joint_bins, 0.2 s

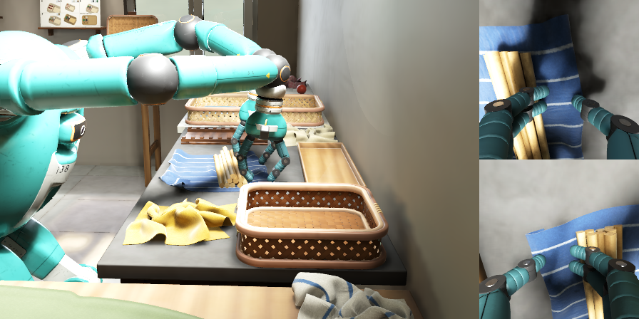R joints 121 44 -81 66 102 -92 -131, 605 -98 20, -11 0 -99, -99 1 11, 30, tips 0 -26 145, 12 22 146, -12 20 146. L joints 134 39 -103 68 -61 80 50, 585 48 20, -11 0 -99, 99 -2 -11, 30, tips 0 25 145, 12 -21 146, -12 -23 147. Torso joints 330. Base. Camera 609 -1269 391, -4 96 -27, 100 4 0

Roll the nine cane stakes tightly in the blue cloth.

128 131 128 134 127 130 131 81 128 127 129 128 129 128 128 130 128 129 130 128 134 127 125 132 89 128 130 128 128 127 128 128 127 128 128 128 128 128
